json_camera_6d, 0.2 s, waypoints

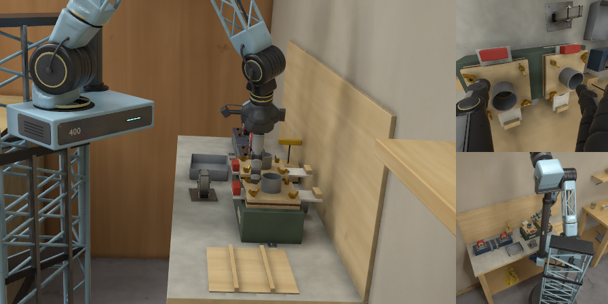R 79 8 1581, -3 80 60, 8 -60 80, 152, tips 0 -88 178, 30 125 157, 0 91 178, -30 123 158. Camera 672, 6 -95 -30
{"arm": {"position": [0.079, 0.008, 1.581], "rotation": [-0.996, -0.072, 0.045, 0.079, -0.599, 0.797], "gripper": 0.152, "thumb": [0.000, -0.088, 0.178], "index": [0.030, 0.125, 0.157], "middle": [0.000, 0.091, 0.178], "ring": [-0.030, 0.123, 0.158]}}

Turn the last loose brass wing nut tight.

{"arm": {"position": [0.067, 0.027, 1.591], "rotation": [-0.996, -0.082, 0.039, 0.081, -0.605, 0.792], "gripper": 0.152, "thumb": [0.000, -0.094, 0.175], "index": [0.030, 0.125, 0.157], "middle": [0.000, 0.091, 0.178], "ring": [-0.030, 0.126, 0.156]}}
